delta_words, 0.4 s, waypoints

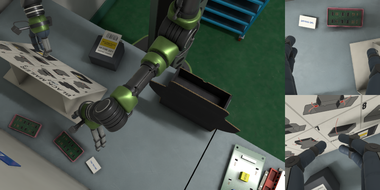R -362 828 453, -18 93 -33, -64 14 75, 22, tips 0 -20 145, 12 19 147, -12 19 146. L -186 882 162, -26 93 -26, -69 1 73, 126, tips 0 75 145, 12 -74 147, -12 -74 147. Base. Camera 1812, 1 95 32, 100 -1 0

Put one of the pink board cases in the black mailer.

R right 0 tipaway 0 open 1t500500500i500500500m500500500 L left 90 down 68 near 38 tipaway 1 ccw 4 tipright 2t500500500i500500500m500501499 B500500500
